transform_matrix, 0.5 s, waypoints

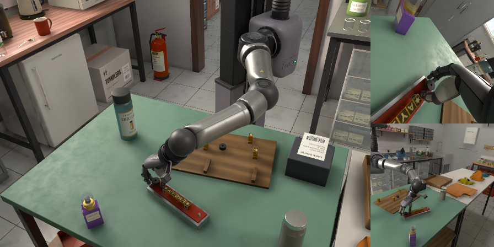R 195 -686 41, 2 1 -100, -93 -37 -2, 31, tips 13 18 104, 20 61 106, 4 62 105, -9 34 52. Base. Camera 800 -1006 749, -65 47 -59, 62 79 -5
matrix: 0.369 -0.929 0.017 0.195 -0.929 -0.369 0.009 -0.686 -0.003 -0.019 -1.000 0.041; gripper: 0.031; thumb: 0.013 0.018 0.104; index: 0.020 0.061 0.106; middle: 0.004 0.062 0.105; ring: -0.009 0.034 0.052
base: 0.000 0.000 0.000

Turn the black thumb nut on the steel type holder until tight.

matrix: 0.981 -0.193 -0.004 0.193 -0.193 -0.981 0.005 -0.685 -0.005 -0.004 -1.000 0.042; thumb: 0.013 0.017 0.104; index: 0.020 0.062 0.106; middle: 0.005 0.061 0.105; ring: -0.009 0.034 0.055
